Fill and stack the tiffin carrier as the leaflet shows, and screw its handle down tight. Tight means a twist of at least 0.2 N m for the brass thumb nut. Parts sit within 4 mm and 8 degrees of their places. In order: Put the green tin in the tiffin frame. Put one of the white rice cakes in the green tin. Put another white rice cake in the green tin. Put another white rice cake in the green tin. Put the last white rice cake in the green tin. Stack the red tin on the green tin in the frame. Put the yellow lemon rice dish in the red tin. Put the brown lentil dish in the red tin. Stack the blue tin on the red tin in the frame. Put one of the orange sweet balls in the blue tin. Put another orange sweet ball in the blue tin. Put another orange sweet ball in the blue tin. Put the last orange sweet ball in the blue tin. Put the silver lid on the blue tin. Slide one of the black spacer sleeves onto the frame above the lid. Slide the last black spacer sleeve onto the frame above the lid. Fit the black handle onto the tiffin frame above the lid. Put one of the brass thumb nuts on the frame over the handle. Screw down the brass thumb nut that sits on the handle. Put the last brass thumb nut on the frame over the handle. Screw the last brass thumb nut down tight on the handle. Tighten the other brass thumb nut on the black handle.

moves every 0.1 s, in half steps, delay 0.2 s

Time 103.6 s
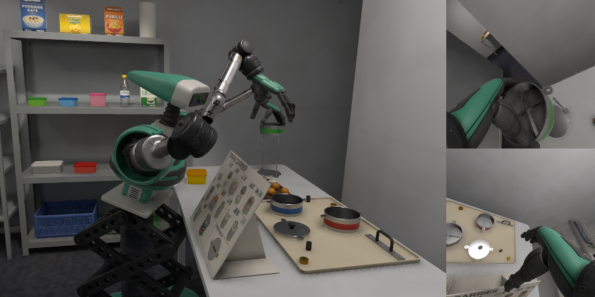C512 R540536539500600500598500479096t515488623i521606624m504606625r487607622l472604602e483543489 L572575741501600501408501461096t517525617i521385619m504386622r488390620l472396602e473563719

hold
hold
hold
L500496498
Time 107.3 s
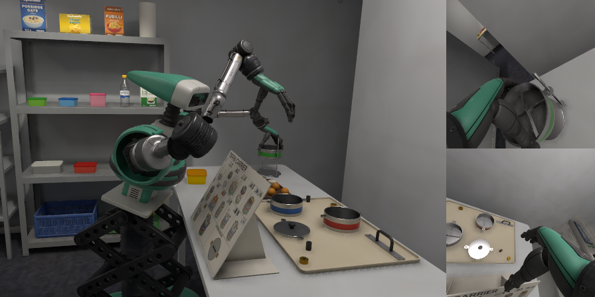C512 R540536539500600500598500479096t515488623i521606624m504606625r487607622l472604602e483543489 L572610741501600501408501462096t517527616i522386620m505387623r488391621l472396602e464560720

L498554500
L500542500
L500530500
L500522500t500487505i498516505m501510502r502508502l500501501
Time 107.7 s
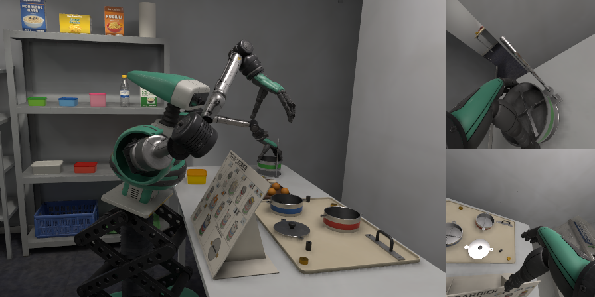C512 R540536539500600500598500479096t515488623i521606624m504606625r487607622l472604602e483543489 L572623741501600500408501462096t517527616i522386620m505387623r488391621l472396602e465561720

Lt497496502i499505502m500503501r501503501l500500501
Lt500501500i500499500m500499500r500499500l500499499
Lt499501499i500499500m500499499r500499499l500498498
Lt499501498i500500499m500499498r500498499l500497498
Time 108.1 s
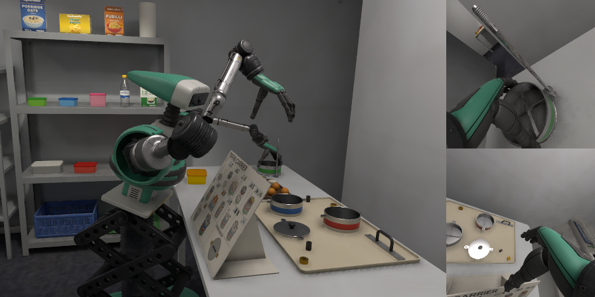C512 R540536539500600500598500479096t515488623i521606624m504606625r487607622l472604602e483543489 L572628741501600500408501462096t518528616i522385619m504386623r488390621l472395602e466561720

Lt499501498i500499499m500498498r500498498
Lt498503497i500496496m500494496r500493495l499491494
L498498500t496506494i499491492m500490492r500489492l499488490
Lt498505494i499491492m500489491r500487490l498485487
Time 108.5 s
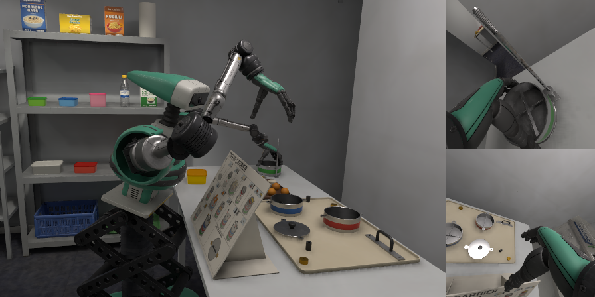C512 R540536539500600500598500479096t515488623i521606624m504606625r487607622l472604602e483543489 L572628741501600500408501462096t517530614i522383618m504385621r488388619l472395602e466561720

Lt500501497m500493494r500490492
L500494500l499493493
L500472500t500498501l500497496
L500446500
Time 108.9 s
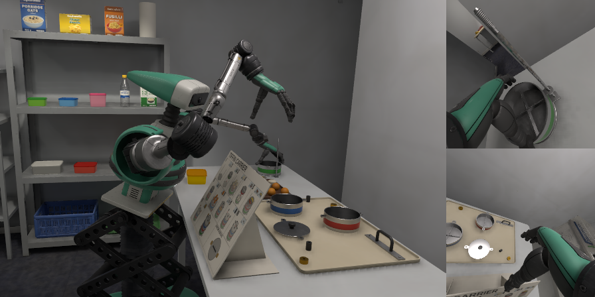C512 R540536539500600500598500479096t515488623i521606624m504606625r487607622l472604602e483543489 L572628741501600500408501462096t515536607i521374610m504373612r487374609l471380590e466561720

L498420498
L498404498t500500501
L498394500e496502501
L500392500e506508501
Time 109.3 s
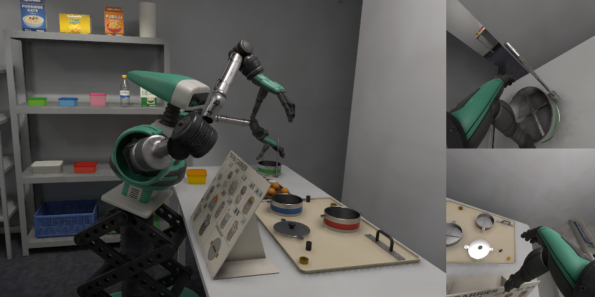C512 R540536539500600500598500479096t515488623i521606624m504606625r487607622l472604602e483543489 L572618741501600501408501462096t515534608i521373610m504372611r487372607l471380589e464560720

L500400500
L500412500500500500500
L500426500
L498438500
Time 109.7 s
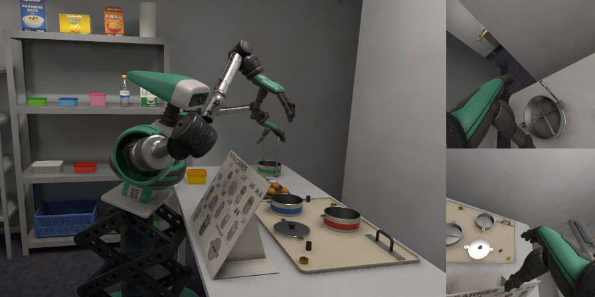C512 R540536539500600500598500479096t515488623i521606624m504606625r487607622l472604602e483543489 L571595741501600501408501462096t515534609i521373610m504372611r487372607l471380589e465560720

L500454498
L500466500
L500482500
hold
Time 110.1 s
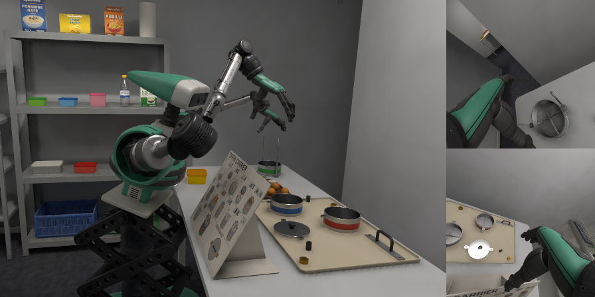C512 R540536539500600500598500479096t515488623i521606624m504606625r487607622l472604602e483543489 L571582741501600501408502462096t515534609i521373610m504372611r487372607l471380589e469561719

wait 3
Lt500499500i499501501m500502500
Lt500495504i498506505m499515504r500509505l499498498
Lt502489509i496513510m500557499r500545508l501519513
Lt500484512i496520513m501572479r501578485l505559513
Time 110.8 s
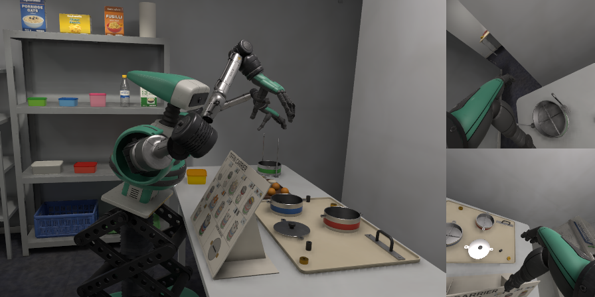C512 R540536539500600500598500479096t515488623i521606624m504606625r487607622l472604602e483543489 L571580741501600501408501462096t515532610i520375611m504377612r487374608l471379589e470562719

Lt499484509i496516509m502559459r502570462l508577485
Lt501489505r503537454l506555459
Lt500495502i499503501r502510473l503520461
Lm500502495l501503484
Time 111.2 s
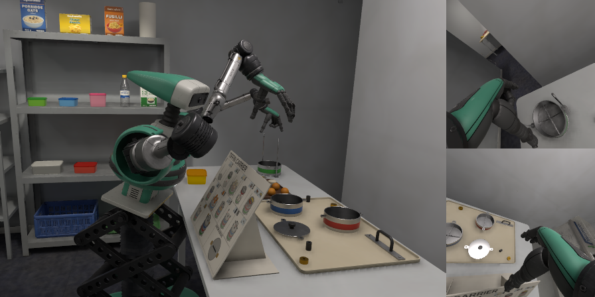C512 R540536539500600500598500479096t515488623i521606624m504606625r487607622l472604602e483543489 L571580741501600501408501462075t515514622i515394624m506454579r489458577l478459579e470562719

Lt499500500l501500497
Lr500500498l501500498
hold
Lr500500499
Ll500500499
Ll500500499
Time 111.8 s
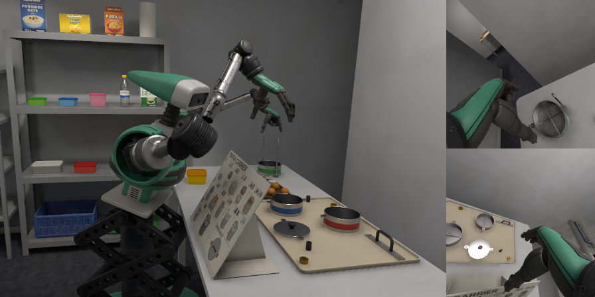C512 R540536539500600500598500479096t515488623i521606624m504606625r487607622l472604602e483543489 L571580741501600501408502462072t515512623i515396624m506456574r490460566l479461560e470562719

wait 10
L500494498
L498474490
L498458478t500492502i500503501
L497466446502496502500t500487501i500508501
L494490416505494503500t500484501i500512501
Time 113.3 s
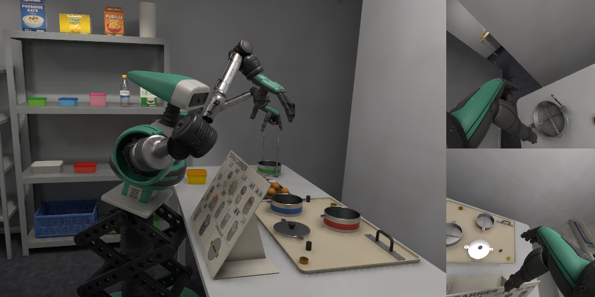C512 R540536539500600500598500479096t515488623i521606624m504606625r487607622l472604602e483543489 L571576740501600501408502462071t515512623i515396624m506456574r490460566l479461560e471562719

L493520398509490505500t500488500i500510500
L494542393511488506500t500490500
L494556393509488507500t500495500i500507499
L495564397507488505500t500497500i500501500
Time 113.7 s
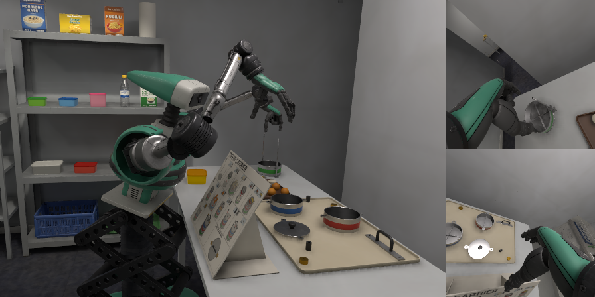C512 R540536539500600500598500479096t515488623i521606624m504606625r487607622l472604602e483543489 L570578719498600507410502456045t515493624i515410626m506456574r490460566l479461560e470561719

L496572403507488507500t500488499i500511500m500500498r500500498l500500498
L495578412509488507500t500498500i500504500m501500500r500500501l500500499
L497586423507492505500t500493500i500509500m501500500r500500499
L498592438t500505501i500498500m500500501r500500501l500500501
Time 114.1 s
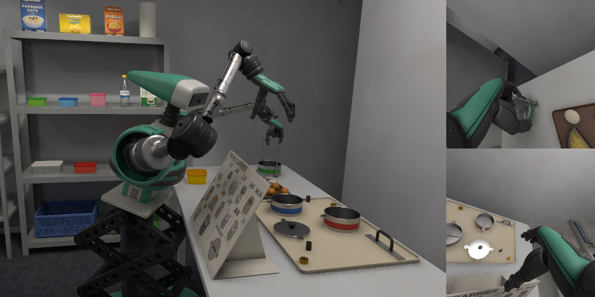C512 R540536539500600500598500479096t515488623i521606624m504606625r487607622l472604602e483543489 L568591701494599512414501449033t515485624i515418626m506456573r490460565l479461559e474563719

L496592454500498502500t500504500
L497584468
L499574482
L501562492
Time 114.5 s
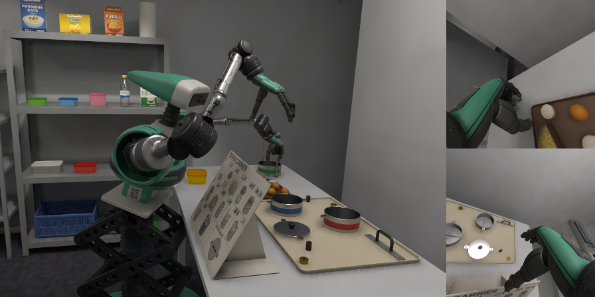C512 R540536539500600500598500479096t515488623i521606624m504606625r487607622l472604602e483543489 L567612688491599514416500446037t515489625i515418626m506456574r490460566l478461559e480568718

L499548496
L500536498
L500520500
hold
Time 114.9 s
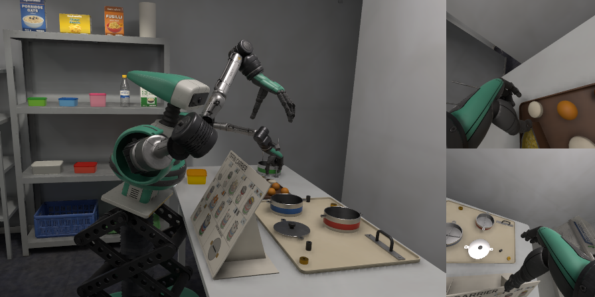C512 R540536539500600500598500479096t515488623i521606624m504606625r487607622l472604602e483543489 L567623687491599514416500446038t515489624i515417626m506456574r490460566l478461559e481569717

hold
hold
L498516500
L498534500t500496500i500502500
L498536500t500494500i500504500
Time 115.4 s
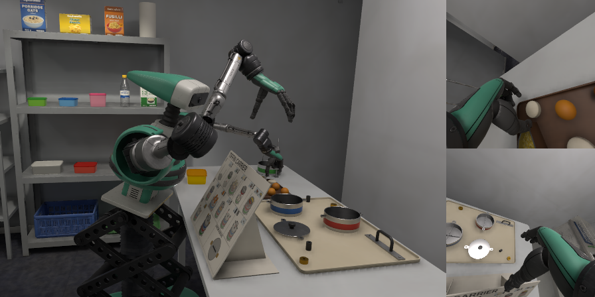C512 R540536539500600500598500479096t515488623i521606624m504606625r487607622l472604602e483543489 L567624687491599514416500446038t515489624i515417626m506456574r490460566l478461559e481570717

L498528500i500504500
L500518500t500496500i500505500
L500510500t500497500i500505500
Lt500497500i500506500
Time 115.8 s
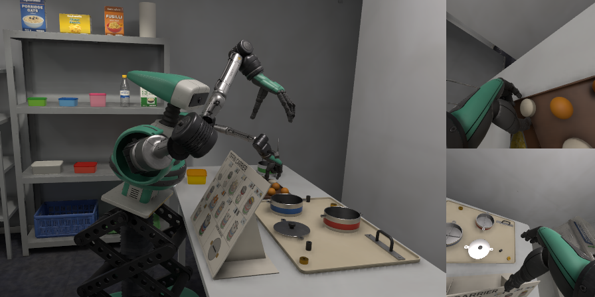C512 R540536539500600500598500479096t515488623i521606624m504606625r487607622l472604602e483543489 L567632687491599514416500446030t515484624i515421626m506456574r490460566l478461560e481571717

Lt500496500i500506500
Lt500496500i500506500
Lt500496500i500503500
Lt500497500i500505499
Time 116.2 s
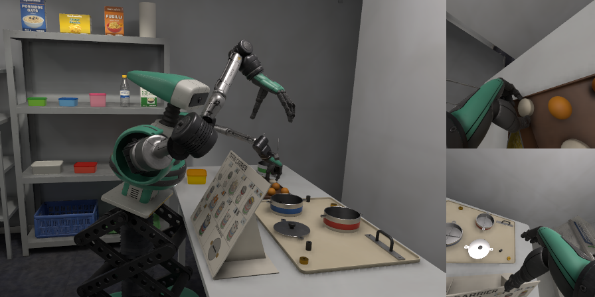C512 R540536539500600500598500479096t515488623i521606624m504606625r487607622l472604602e483543489 L567633687491599514416500446024t515481624i515427626m506456574r490460566l478461560e482571717

Lt500495499i500507498m500500497r500500497l501500498
hold
Lt500493499i501507499m500500497r500500497l501500497
L500496500m500500497r500500497
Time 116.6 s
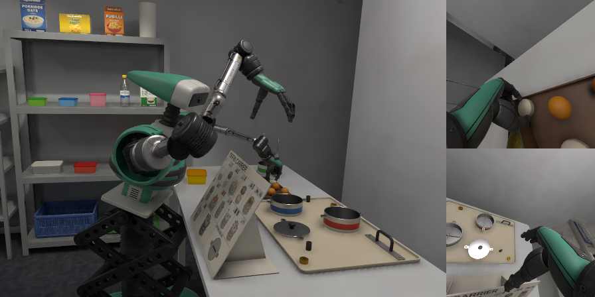C512 R540536539500600500598500479096t515488623i521606624m504606625r487607622l472604602e483543489 L567633687491599514416500446022t515480625i515430625m506456572r490460564l479461558e482571717

L498470500m500500497r500500497l500500498
L498440500m500500497l500499498
L499412504
L498394511r500499499l500499499
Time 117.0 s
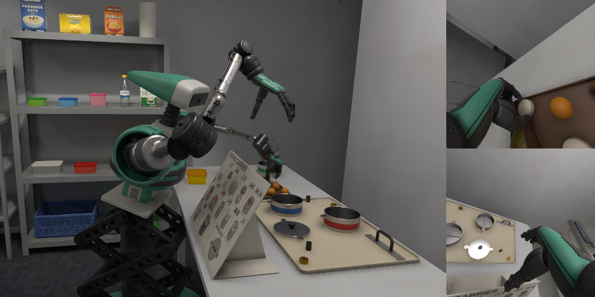C512 R540536539500600500598500479096t515488623i521606624m504606625r487607622l472604602e483543489 L567629687491599514416500446021t515479625i515430625m506456568r490460561l479461555e481570717

L498384523
L496384537500498500500
L493396558500488500500m500499499r499499499l500500499
L493416580500474500500e496500503
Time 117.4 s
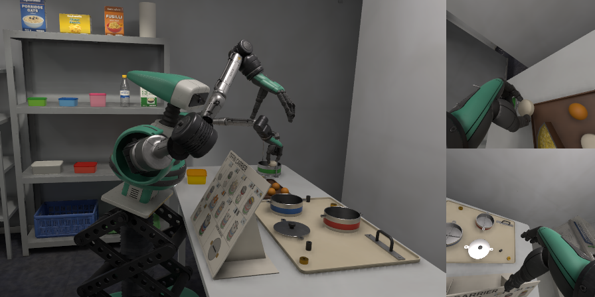C512 R540536539500600500598500479096t515488623i521606624m504606625r487607622l472604602e483543489 L567606690492599514416501446020t515479625i515431625m506456567r490459560l479459554e479566718

L493450601500462500500
L491478617500456500500
L489500626500456502500
L488514624500456500500
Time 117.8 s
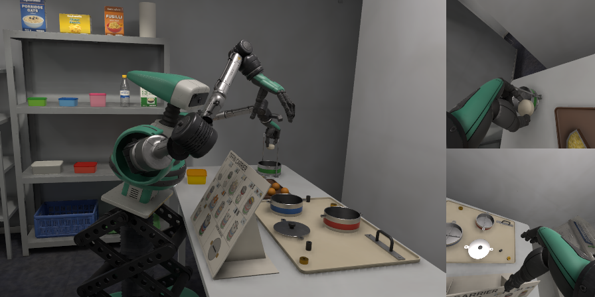C512 R540536539500600500598500479096t515488623i521606624m504606625r487607622l472604602e483543489 L566591709489599512429501429020t515479625i515431625m506455566r490459559l478459553e477565718

L489530615502456500500
L491542605502458500500
L494558584502474500500
L496568561
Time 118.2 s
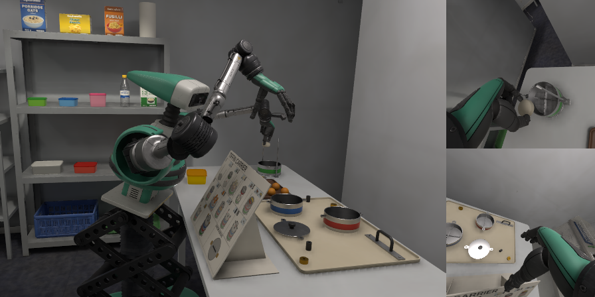C512 R540536539500600500598500479096t515488623i521606624m504606625r487607622l472604602e483543489 L563595734485599507455499411020t515478624i515431625m506455566r490459559l478459553e475564719

L498568535
L498564514
L500552502
L500538500
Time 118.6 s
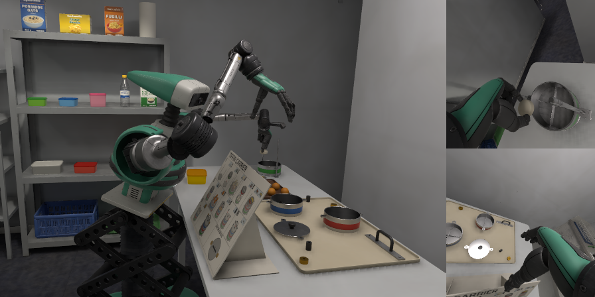C512 R540536539500600500598500479096t515488623i521606624m504606625r487607622l472604602e483543489 L563609745485599506462500407020t515478624i515431625m506455566r490459559l478459553e474563719

L500518500
hold
L500500498t501493499i500506499
hold
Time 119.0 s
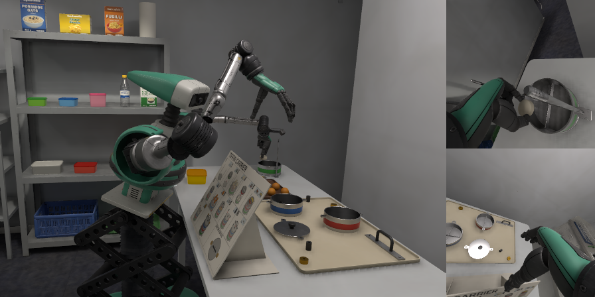C512 R540536539500600500598500479096t515488623i521606624m504606625r487607622l472604602e483543489 L563616746485599506462500407020t515478624i515431625m506455566r490459559l478459553e474563719

L500504500
L500520500
L500538500
L500548500
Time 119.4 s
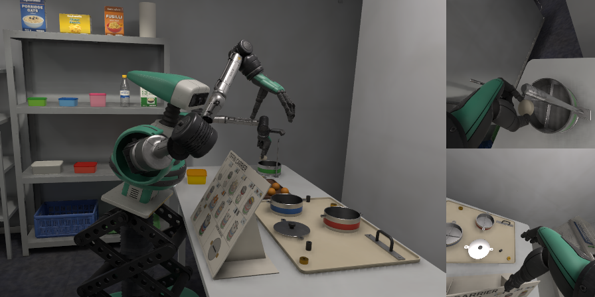C512 R540536539500600500598500479096t515488623i521606624m504606625r487607622l472604602e483543489 L563616745485599506462500407019t516478624i515431625m506456566r490459559l478459553e474563719

L500546500
L500540500
L500532500
L500522500
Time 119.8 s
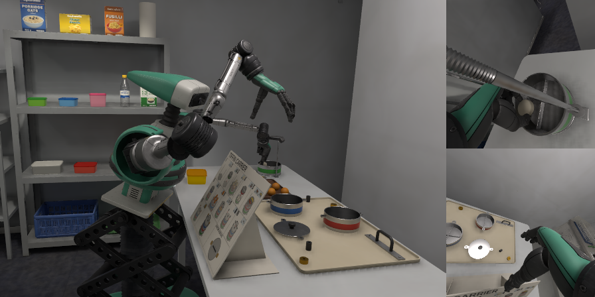C512 R540536539500600500598500479096t515488623i521606624m504606625r487607622l472604602e483543489 L563626745485599506462500407019t516477624i515431625m506456566r490459559l478459553e475564719

L498516500t500496499i501504499
Lt500499500i500502500
L500500498t500501500i500499500
Lt500501500i500499500
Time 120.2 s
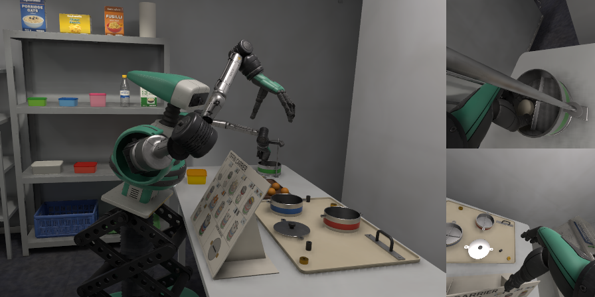C512 R540536539500600500598500479096t515488623i521606624m504606625r487607622l472604602e483543489 L562631745485599506462500407019t516478624i515431625m506456566r490459559l478459553e475565719

Lt500502500i500498500
Lt500502500i500498500
Lt500506500i500493500m500500502r500500502l500500502
Lt500504500m500501505r500502503
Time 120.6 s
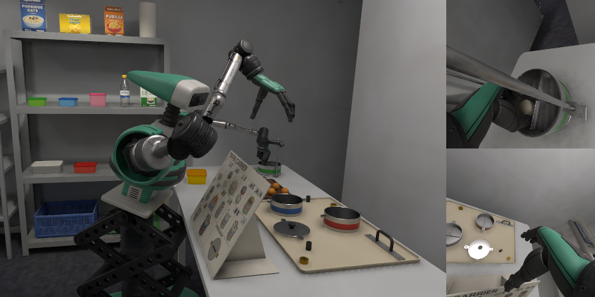C512 R540536539500600500598500479096t515488623i521606624m504606625r487607622l472604602e483543489 L563631745485599506462500407022t515479625i515429626m506456566r490459559l478459553e475565719

Lm500500506r500502503
Lm500500505r500501503l500500502
L500494500t500503500m500500503
L500470500r500500502
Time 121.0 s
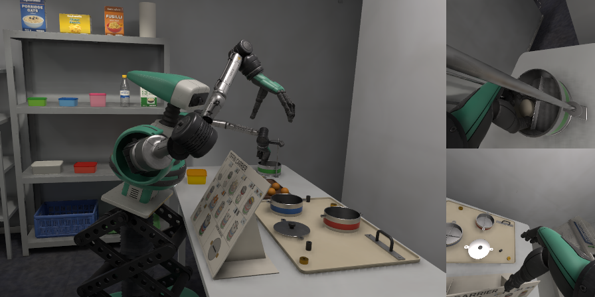C512 R540536539500600500598500479096t515488623i521606624m504606625r487607622l472604602e483543489 L563631745485599506462500407028t515482624i515424626m506456572r490461563l478459556e475565719

L500442500r500500502l501500502
L498414498t500499500m500500501
L499394496t500499500
L500384488r500499501l500501501
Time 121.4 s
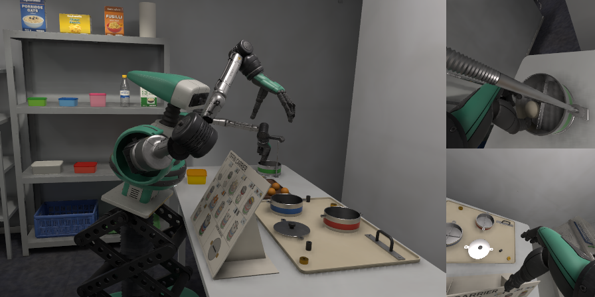C512 R540536539500600500598500479096t515488623i521606624m504606625r487607622l472604602e483543489 L563623745485599506462500407030t515485624i515423626m506456574r490460565l478460558e475564719

L501382480t500502500i500497500
L501394469500504500500t500505500i500495500
L499410458500512498500t500505500i500495500e508512501
L500438439497532494500e480496503
